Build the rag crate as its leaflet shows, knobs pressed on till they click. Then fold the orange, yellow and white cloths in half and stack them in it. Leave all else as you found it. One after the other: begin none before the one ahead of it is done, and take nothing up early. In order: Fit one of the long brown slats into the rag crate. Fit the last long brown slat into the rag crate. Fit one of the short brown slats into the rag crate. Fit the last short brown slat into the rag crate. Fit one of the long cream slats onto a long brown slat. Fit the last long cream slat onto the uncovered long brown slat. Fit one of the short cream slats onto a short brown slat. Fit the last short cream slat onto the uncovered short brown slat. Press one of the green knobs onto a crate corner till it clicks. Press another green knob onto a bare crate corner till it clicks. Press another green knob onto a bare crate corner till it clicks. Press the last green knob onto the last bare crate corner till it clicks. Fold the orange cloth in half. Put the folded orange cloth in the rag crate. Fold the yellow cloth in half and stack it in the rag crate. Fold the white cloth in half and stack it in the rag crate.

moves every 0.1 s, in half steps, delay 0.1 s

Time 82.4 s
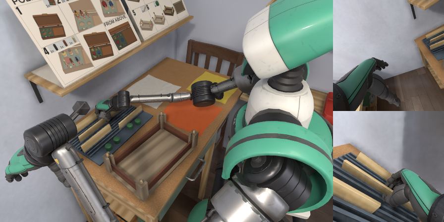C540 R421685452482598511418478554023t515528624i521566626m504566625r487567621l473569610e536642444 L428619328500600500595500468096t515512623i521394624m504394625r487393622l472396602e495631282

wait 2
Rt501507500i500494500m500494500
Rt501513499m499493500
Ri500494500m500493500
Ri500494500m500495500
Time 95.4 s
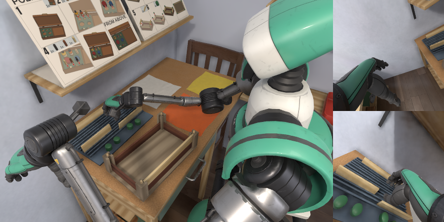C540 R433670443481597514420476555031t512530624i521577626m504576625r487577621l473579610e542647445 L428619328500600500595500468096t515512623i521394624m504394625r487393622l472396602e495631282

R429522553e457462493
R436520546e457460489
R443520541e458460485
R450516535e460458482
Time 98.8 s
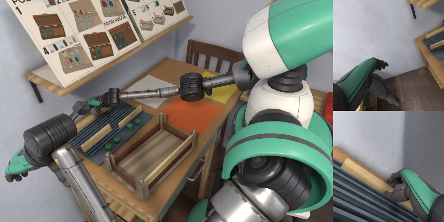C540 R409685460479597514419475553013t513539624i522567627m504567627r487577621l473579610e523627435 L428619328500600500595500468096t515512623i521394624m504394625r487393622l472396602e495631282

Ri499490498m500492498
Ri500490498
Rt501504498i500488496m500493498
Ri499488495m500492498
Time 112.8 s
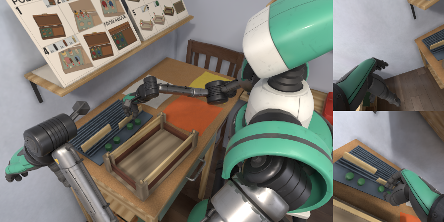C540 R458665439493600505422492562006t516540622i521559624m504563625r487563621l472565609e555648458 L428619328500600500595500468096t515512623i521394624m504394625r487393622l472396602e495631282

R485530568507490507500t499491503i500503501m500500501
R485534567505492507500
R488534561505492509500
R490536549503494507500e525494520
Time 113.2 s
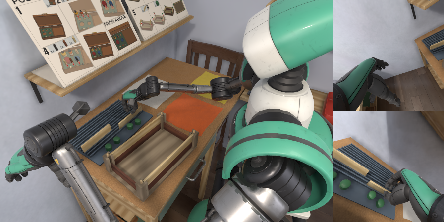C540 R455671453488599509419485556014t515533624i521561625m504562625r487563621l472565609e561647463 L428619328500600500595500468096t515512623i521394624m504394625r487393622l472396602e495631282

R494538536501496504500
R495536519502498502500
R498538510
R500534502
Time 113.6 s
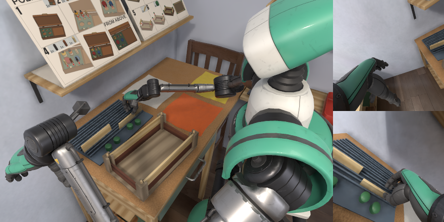C540 R453679459485598510417482554015t515532624i521561625m504562625r487563621l472565609e563647464 L428619328500600500595500468096t515512623i521394624m504394625r487393622l472396602e495630282

R500528500
R500518502
R500510502
R500504500
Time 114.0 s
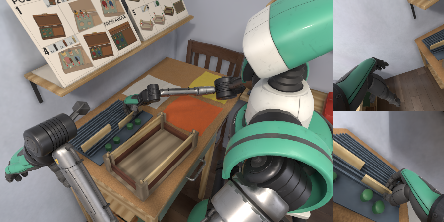C540 R453684460485598510418482554015t515532624i521561625m504562625r487563621l472565609e564648463 L428619328500600500595500468096t515512623i521394624m504394625r487393622l472396602e495630282

hold
hold
hold
Rt501509500i500494500m500495500
hold
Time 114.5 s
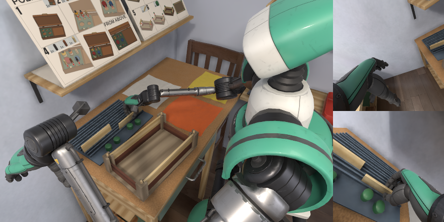C540 R453684460485598510418482554013t515533624i521561625m504562626r487563621l472565609e564648463 L428619328500600500595500468096t515512623i521394624m504394625r487393622l472396602e495630282

Ri500494500
Rt501506499m500498500
Rt501509497i501495499m500497499
Rt501513496i501493499m499496499
Rt501514495m499495498
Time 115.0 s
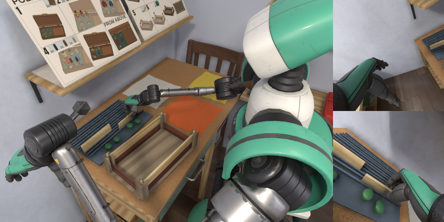C540 R453684460485598510418482554005t516538625i522558626m504558626r487563621l472565609e564648463 L428619328500600500595500468096t515512623i521394624m504394625r487393622l472396602e495630282

Rt501514495i499491498m500494498
Rt500514495i498492497m501493497
hold
hold
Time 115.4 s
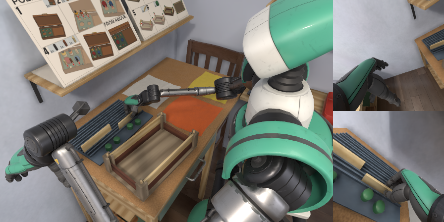C540 R453684460485598510418482554004t515539625i521557627m504558626r487563621l472565609e564648463 L428619328500600500595500468096t515512623i521394624m504394625r487393622l472396602e495630282

hold
R500496500
R500492500
R500486500
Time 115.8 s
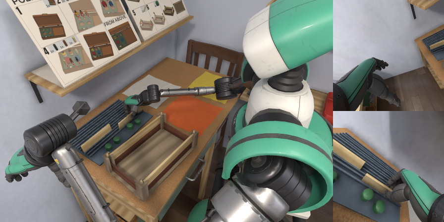C540 R453684460485598510418482554004t515539625i521557626m504557626r487563621l472565609e564648463 L428619328500600500595500468096t515512623i521394624m504394625r487393622l472396602e495630282

R500482500
R500476500
R500470500
R500468500
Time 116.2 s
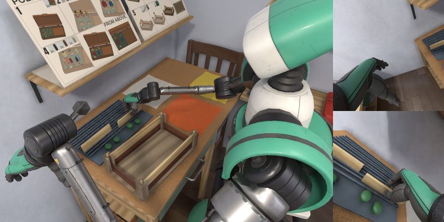C540 R453679460485598510418482554004t515539625i521557626m504557626r487563621l472565609e563647464 L428619328500600500595500468096t515512623i521394624m504394625r487393622l472396602e495630282

R500468500
R500472500
R500476500
R500480500
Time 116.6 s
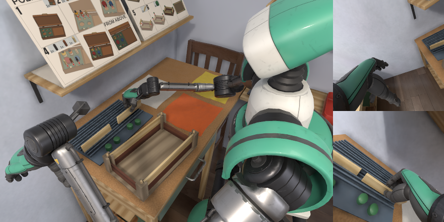C540 R453674460485598510418482554004t515539625i521557626m504557626r487563621l472565609e562646465 L428619328500600500595500468096t515512623i521394624m504394625r487393622l472396602e495630282

R500486500
R500492500
hold
hold
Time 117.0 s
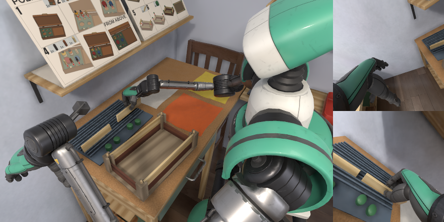C540 R453672460485598510418482554004t515539625i521557626m504557626r487563621l472565609e562646465 L428619328500600500595500468096t515512623i521394624m504394625r487393622l472396602e495630282

hold
R504496499500498500500
R507492497500496500500
R513486494500492500500
R516482490498488500500
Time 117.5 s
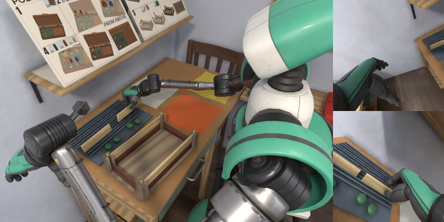C540 R454670459485598509416482551004t515539625i521557626m504557626r487563621l472565609e563645466 L428619328500600500595500468096t515512623i521394624m504394625r487393622l472396602e495630282

R522476489498486500500e519488523
R526470488498484500500
R531466485500480498500
R535462481500476498500
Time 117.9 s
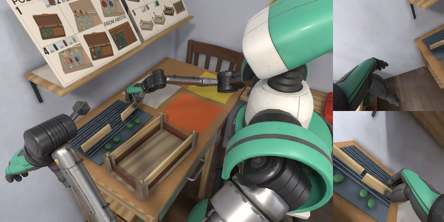C540 R459665456484598507411482541004t515539625i521557626m504557626r487563621l472565609e568643471 L428619328500600500595500468096t515512623i521394624m504394625r487393622l472396602e495631282

R540462480498472498500
R544464481498470498500
R544472479498468500500
R546482479498466500500
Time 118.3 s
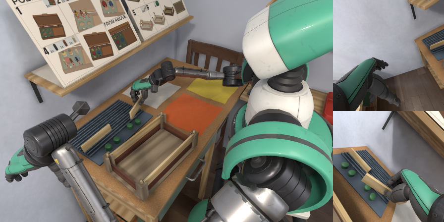C540 R468658452484599504404483522003t515539625i521557626m504557626r487563621l472565609e575638476 L428619328500600500595500468096t515512623i521394624m504394625r487393622l472396602e495631282

R546490479498464500500
R546494481500464500500
R544498481500466500500
R544500481498466500500
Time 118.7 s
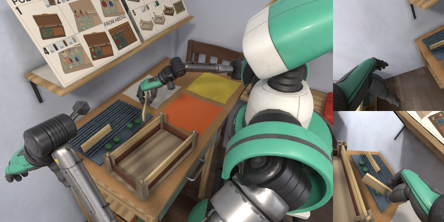C540 R477657448483599500401483498003t515539625i521557626m504557626r487563621l472565609e586632482 L428619328500600500595500468096t515512623i521394624m504394625r487393622l472396602e495631282

R544500481498466500500
R543500483500466500500
R543500483500466500500
R544498481498464500500
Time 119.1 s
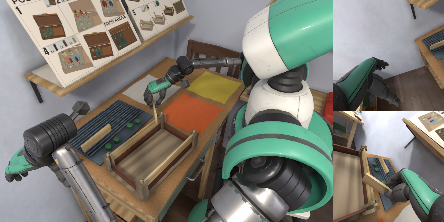C540 R486657444484599496405483474003t515539625i521557626m504557626r487563621l472565609e594623486 L428619328500600500595500468096t515512623i521394624m504394625r487393622l472396602e495631282

R546500481498464498500
R543500483500464498500
R543500483500466500500
R543500483500466500500
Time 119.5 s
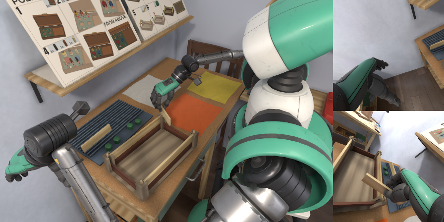C540 R495657439485599492414484451003t515539625i521557626m504557626r487563621l472565609e600612488 L428619328500600500595500468096t515512623i521394624m504394625r487393622l472396602e495631282

R541500482498468500500
R537498482498470500500
R535500485500472500500
R530502487500476498500
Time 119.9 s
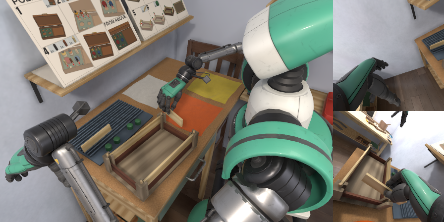C540 R503657436487599489427483434003t515539625i521557626m504557626r487563621l472565609e602602489 L428619328500600500595500468096t515512623i521394624m504394625r487393622l472396602e495631282

R526508490500480498500
R522514491498482500500
R517518493500486500500
R513518494500488500500
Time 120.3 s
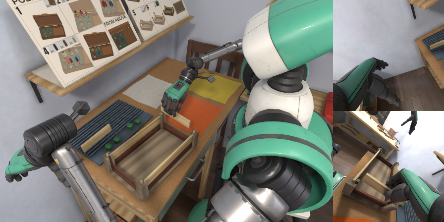C540 R507660434489599488436484425003t515539625i521557626m504557626r487563621l472565609e602599490 L428619328500600500595500468096t515512623i521394624m504394625r487393622l472396602e495631282

R511514496500492498500
R506510499
R502504498500498500500
hold
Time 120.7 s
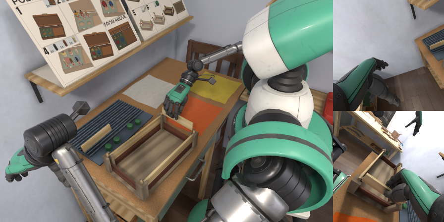C540 R509662433490599488439484422003t515539625i521557626m504557626r487563621l472565609e603601489 L428619328500600500595500468096t515512623i521394624m504394625r487393622l472396602e495631282

hold
hold
R502500500498500502500
R502500500497500504500
R502500500497500504500
